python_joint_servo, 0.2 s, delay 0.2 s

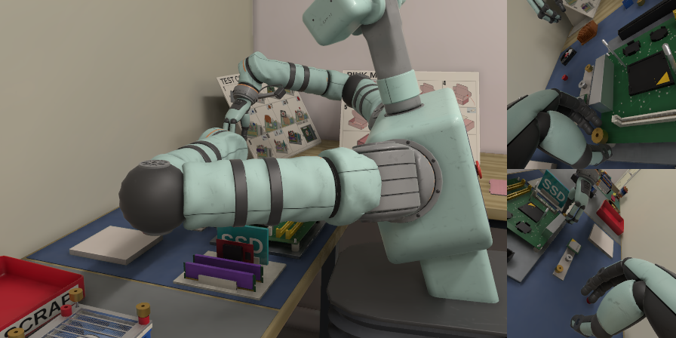R joints 66 90 -31 106 144 -85 -11, 508 -281 130, 0 0 -100, 34 94 0, 25, tips 12 20 104, 20 58 106, 5 58 106. L joints 96 57 -72 128 85 -67 60, 447 9 38, 0 -1 -100, -52 85 0, 23, tips 13 -22 104, 20 -57 105, 5 -57 105. Torso joints 116. Base. Camera 82 979 449, 28 -92 -27, -96 -29 0
right.servo_j([1.155, 1.573, -0.545, 1.853, 2.514, -1.487, -0.197])
right.gripper.move(0.025)
right.move_thumb(0.012, 0.020, 0.104)
right.move_index(0.020, 0.058, 0.106)
right.move_middle(0.005, 0.058, 0.106)
left.servo_j([1.674, 0.990, -1.249, 2.236, 1.475, -1.177, 1.041])
left.gripper.move(0.023)
left.move_thumb(0.013, -0.022, 0.104)
left.move_index(0.020, -0.057, 0.105)
left.move_middle(0.005, -0.057, 0.105)
torso.move(0.116)
base.move(0.000, 0.000, 0.000)

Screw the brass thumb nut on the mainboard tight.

right.gripper.move(0.026)
right.move_middle(0.005, 0.057, 0.106)
left.servo_j([1.834, 0.860, -1.385, 2.303, 1.434, -1.646, 2.034])
left.move_thumb(0.013, -0.021, 0.104)
left.move_middle(0.005, -0.056, 0.105)
